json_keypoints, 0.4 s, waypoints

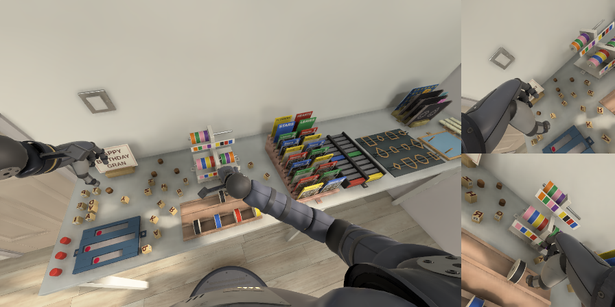R 473 -29 887, 6 1 -100, 99 16 7, 39, tips 15 9 124, 15 84 126, 6 43 74, -10 41 65, -21 39 60. L 440 320 1106, 0 0 -100, -100 0 0, 38, tips 15 -10 124, 15 -83 125, 6 -43 74, -10 -41 66, -22 -40 59. Base. Camera 126 -10 1505, 63 -8 -77, -13 -99 0
{"right": {"points": [465.6, -30.5, 1007.0, 444.1, -33.8, 885.3, 502.5, -24.3, 889.2], "thumb": [14.9, 9.3, 124.4], "index": [14.7, 84.0, 125.7], "middle": [6.1, 43.1, 74.2], "ring": [-9.8, 40.5, 65.4], "little": [-21.0, 39.0, 59.8]}, "left": {"points": [440.1, 320.1, 1225.8, 411.2, 320.0, 1105.8, 469.0, 319.9, 1105.8], "thumb": [14.8, -10.4, 124.4], "index": [14.9, -82.8, 125.4], "middle": [6.3, -43.5, 74.5], "ring": [-9.7, -40.5, 65.6], "little": [-21.5, -39.5, 59.3]}, "base": [0.0, 0.0, 0.000]}

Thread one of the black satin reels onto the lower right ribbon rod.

{"right": {"points": [453.2, -16.1, 994.7, 423.8, -21.2, 874.7, 482.7, -11.6, 874.7], "thumb": [14.9, 9.9, 124.4], "index": [14.8, 83.4, 125.7], "middle": [6.1, 43.6, 73.7], "ring": [-9.8, 40.6, 65.9], "little": [-20.6, 39.1, 60.0]}, "left": {"points": [439.8, 320.1, 1226.0, 410.8, 319.9, 1106.0, 468.9, 319.8, 1106.0], "thumb": [14.8, -10.6, 124.3], "index": [15.0, -82.8, 125.4], "middle": [6.3, -43.5, 74.6], "ring": [-9.8, -40.4, 64.9], "little": [-21.3, -39.5, 59.4]}}
